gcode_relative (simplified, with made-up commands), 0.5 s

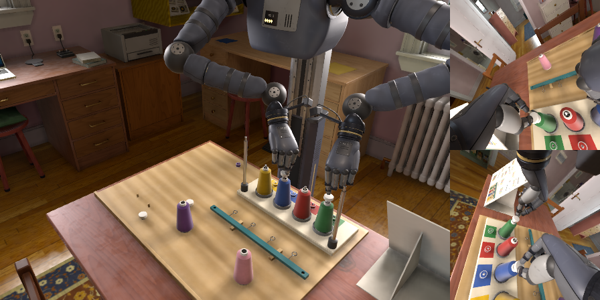R 293 168 166, 0 0 -100, 59 81 0, 0, tips 15 34 125, 16 54 126, 7 43 74, -10 40 66, -21 39 60. L 313 317 181, 0 0 -100, -97 -23 0, 1, tips 16 -35 125, 16 -58 126, 7 -43 75, -10 -40 66, -21 -39 60. Base. Camera 1048 582 746, -65 -56 -52, -65 76 -1

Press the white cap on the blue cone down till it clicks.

T1 G91 G1 X2.4 Y-1.6 Z-15.3
T1 M100 (thumb) 0.6 6.8 -1.3
T1 M100 (index) 1.0 -5.0 -1.4
T2 G91 G1 X0.0 Y0.0 Z0.0 A0.0 B0.0 C0.0 S0.6
